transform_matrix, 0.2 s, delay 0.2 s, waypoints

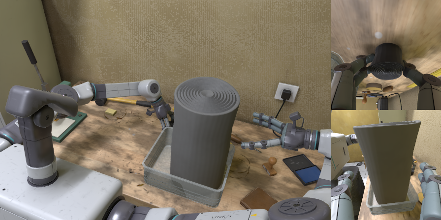R 488 -441 326, 8 98 -20, 100 -9 -1, 126, tips 0 -75 146, 12 75 147, -12 74 147. L 733 -94 25, 7 -48 -88, 99 13 1, 42, tips 0 33 145, 12 -27 147, -12 -26 147. Camera -215 -423 895, 74 29 -61, 38 -93 2
right matrix: 0.023 0.996 0.082 0.488 0.204 -0.085 0.975 -0.441 0.979 -0.006 -0.205 0.326; gripper: 0.126; thumb: 0.000 -0.075 0.146; index: 0.012 0.075 0.147; middle: -0.012 0.074 0.147
left matrix: -0.110 0.992 0.067 0.733 0.869 0.128 -0.478 -0.094 -0.483 0.005 -0.876 0.025; gripper: 0.042; thumb: 0.000 0.033 0.145; index: 0.012 -0.027 0.147; middle: -0.012 -0.026 0.147

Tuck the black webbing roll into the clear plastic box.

right matrix: 0.022 0.997 0.069 0.488 0.204 -0.072 0.976 -0.442 0.979 -0.007 -0.205 0.325; thumb: 0.000 -0.074 0.146; index: 0.012 0.073 0.148
left matrix: -0.106 0.993 0.057 0.732 0.869 0.120 -0.480 -0.095 -0.483 -0.002 -0.875 0.032; gripper: 0.015; thumb: 0.000 0.021 0.143; index: 0.012 -0.014 0.144; middle: -0.012 -0.013 0.144
